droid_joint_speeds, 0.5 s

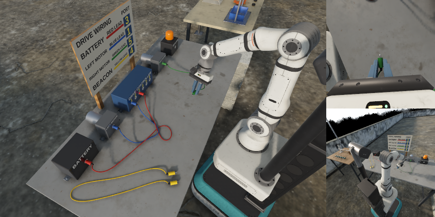R joints 3 0 128 21 54 -107, 417 44 73, 2 29 -96, 100 1 3, 14. Torso joints 311. Base. Camera 13 724 852, 44 -47 -77, -74 -68 -1

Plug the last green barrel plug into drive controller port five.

[-0.23, 0.05, -0.15, -0.16, -0.29, 0.95, 1.00, 0.000, 0.000, 0.000, 0.000]
